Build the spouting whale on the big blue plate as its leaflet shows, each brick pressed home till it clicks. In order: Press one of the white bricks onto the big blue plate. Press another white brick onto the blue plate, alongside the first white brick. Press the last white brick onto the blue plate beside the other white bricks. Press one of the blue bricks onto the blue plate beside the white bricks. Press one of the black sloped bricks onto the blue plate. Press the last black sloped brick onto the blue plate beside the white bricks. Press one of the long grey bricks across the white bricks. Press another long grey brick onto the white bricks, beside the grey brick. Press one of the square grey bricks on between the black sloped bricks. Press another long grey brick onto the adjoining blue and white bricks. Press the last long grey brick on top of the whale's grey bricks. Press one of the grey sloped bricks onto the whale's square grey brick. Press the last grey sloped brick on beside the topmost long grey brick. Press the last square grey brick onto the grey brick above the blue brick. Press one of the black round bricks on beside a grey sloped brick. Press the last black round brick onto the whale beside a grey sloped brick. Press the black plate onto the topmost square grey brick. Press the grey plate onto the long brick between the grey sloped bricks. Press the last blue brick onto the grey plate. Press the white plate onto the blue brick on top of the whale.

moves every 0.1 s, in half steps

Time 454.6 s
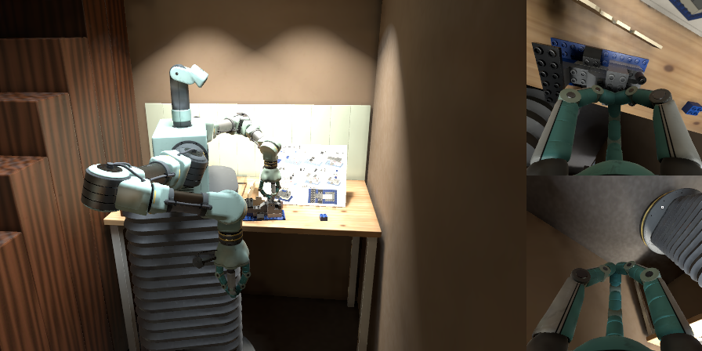C521 R478665470500600500499500600000t500494646i507506646m494506647e412586455 L505686670500600500571500570000t500507632i506498632m495498632e468613728

hold
hold
hold
L499496498497500499500t500485487i479511479m521512478
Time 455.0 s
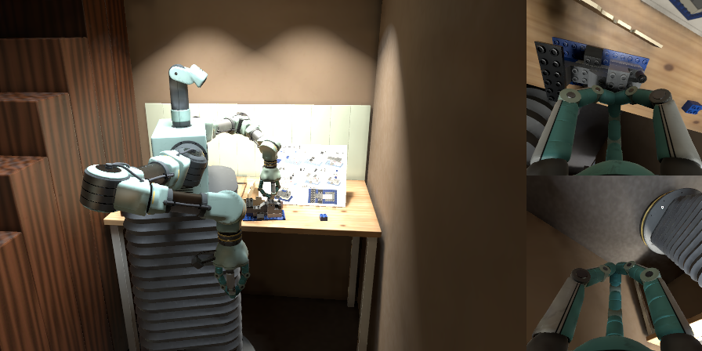C521 R478665470500600500499500600000t500494646i507506646m494506647e412586455 L505685669500600500571500570000t500507632i506498632m495498632e468612728

L500494496495500498500t500496494i490504490m509505489
L499490494492500497500t500514501i510492499m489493499
L501490493489500497500t500523502i521486501m479486501
L500490491489500497500t500522504i522486503m478486503
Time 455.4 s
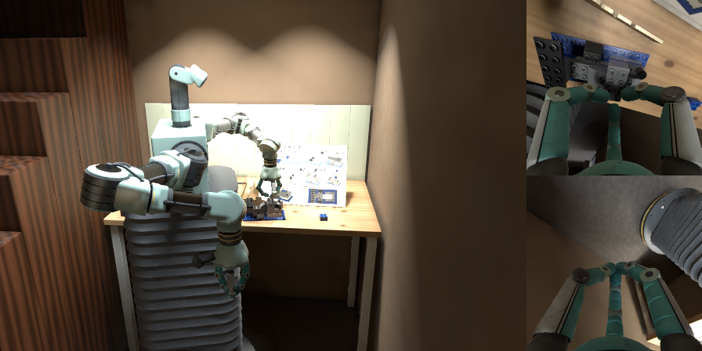C521 R478665470500600500499500600000t500494646i507506646m494506647e412586455 L505684668501600495571503570028t500524633i518489631m482489631e467612728

L502490490489500497500t500514502
L501490493490500498500i506496501
L501490493490500498500
L501490493489500497500t500500499
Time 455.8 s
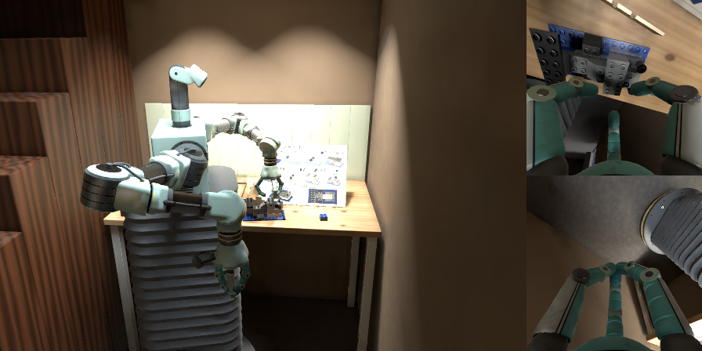C521 R478665470500600500499500600000t500494646i507506646m494506647e412586455 L506683666502599490571506570049t500533634i528483633m472483633e465613729

L502490490489500497500i500501500m500501500
L502490490489500497500t500499499
L501492493492500497500
L500494496
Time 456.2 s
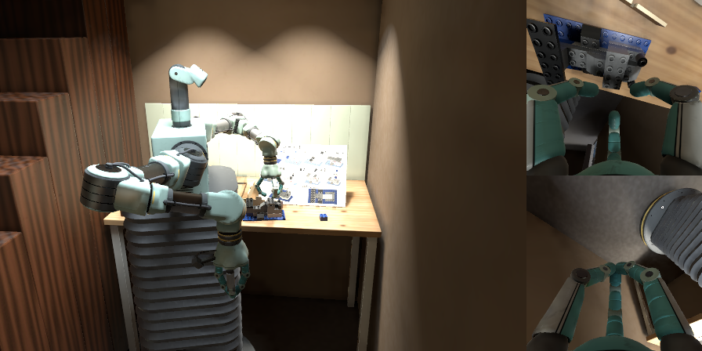C521 R478665470500600500499500600000t500494646i507506646m494506647e412586455 L506682665504599484571508570048t500532633i528484633m472484633e463613730

L499496498497500499500
Rm505496497 L497496499497500499500
hold
L498498501
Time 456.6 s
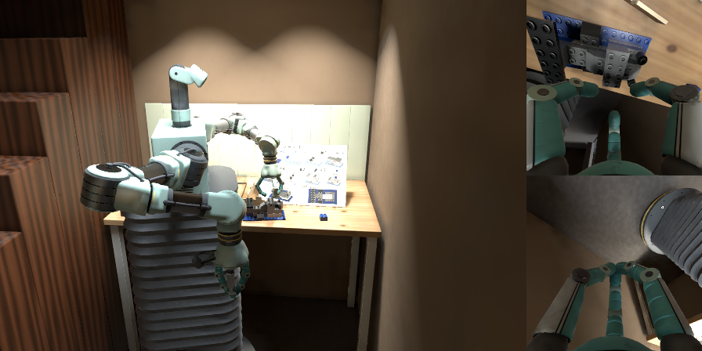C521 R478665470500600500499500600000t500494646i507506646m494506647e412586455 L506681664504598483571509570048t500532633i528484633m472484633e462613730

hold
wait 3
L497500504503500501500t500496500i495502500m504502500
L497504506505500502500
L497506506507500501500i495502500m505503500
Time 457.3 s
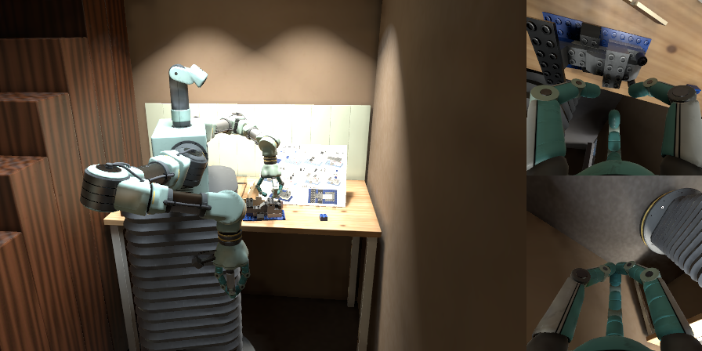C521 R478665470500600500499500600000t500494646i507506646m494506647e412586455 L506682665504599484571508570042t500529633i525486633m475485633e463613730

L496506509507500501500i496503500m505503500
L495506507507500501500t500493500i496503500m505503500
L496506509508500503500t500494500i496503500m505503500
L497506506508500503500i495502500m505503500
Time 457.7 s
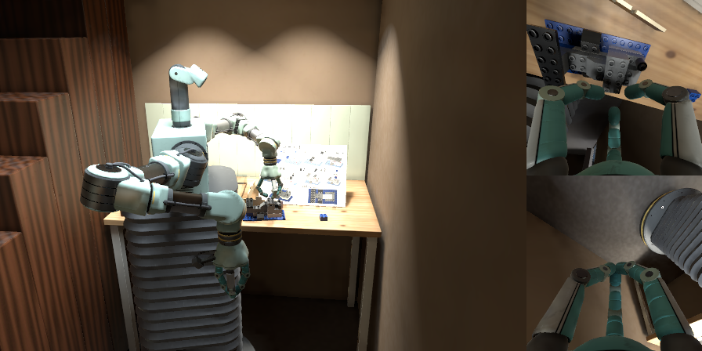C521 R478665470500600500499500600000t500494646i507506646m494506647e412586455 L506683666503599488571506570030t500523633i520489633m480489633e464613730

L497506508508500503500t500497500i495502500m505503500
L497506506507500501500t500497500i495502500m505503500
L496508509507500501500t500496500i496503500m505503500
L496508509507500501500t500496500i496503500m505503500
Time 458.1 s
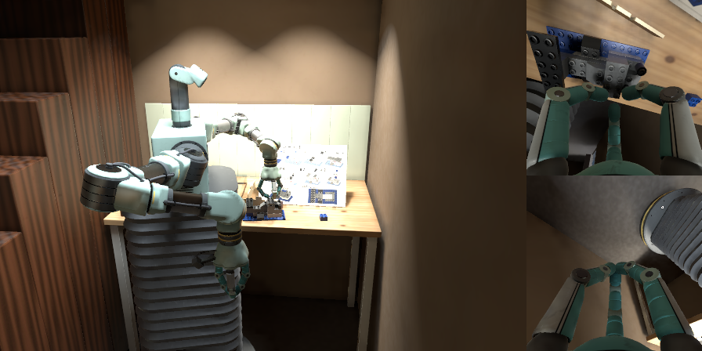C521 R478665470500600500499500600000t500494646i507506646m494506647e412586455 L506685667502600492571504570019t500520633i514491633m486492633e465613729

L496508509508500503500t500495500i496503500m505503500
L496506509508500503500t500495500i495503500m505503500
L497506508508500503500t500495499i495503499m505503499
L495506507508500503500t500495499i495503499m505503499
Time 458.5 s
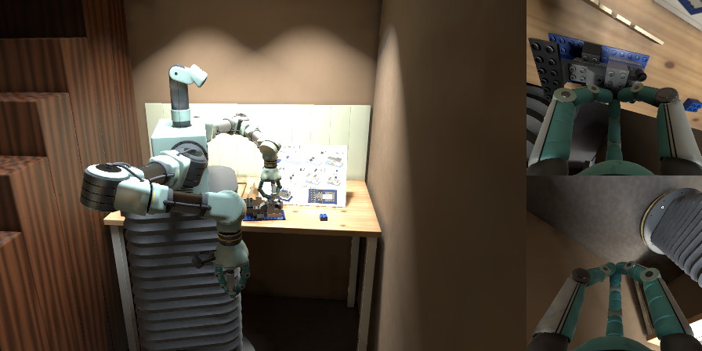C521 R478665470500600500499500600000t500494646i507506646m494506647e412586455 L505686669501600497571502570006t500514633i509495633m492495633e467613728

L497508506t500495500i495503500m504503500
L496514505504500500500t500495500i496502500
Rm504497497 L497520504t500495500m503501499
L496526502i498500498
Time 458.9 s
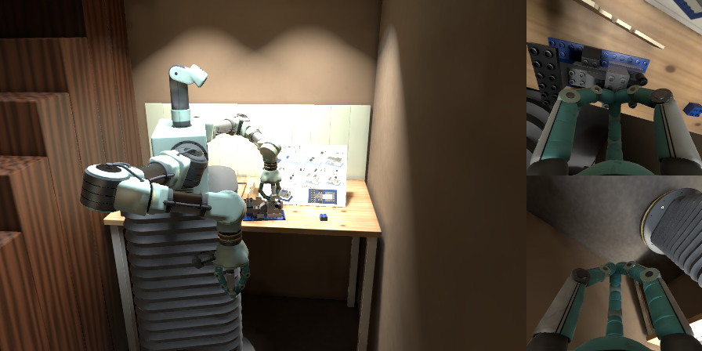C521 R478665470500600500499500600000t500494646i507506646m494506647e412586455 L505688669500600500571500570000t500509633i507497634m494497634e468614727

L496530502t500498498i495502497m505502497
Rm504497498 L496538502t500492494i487507490m513507490
L497544504t500486489i479511482m521511482
L498548505t500483487i475513477m524513477
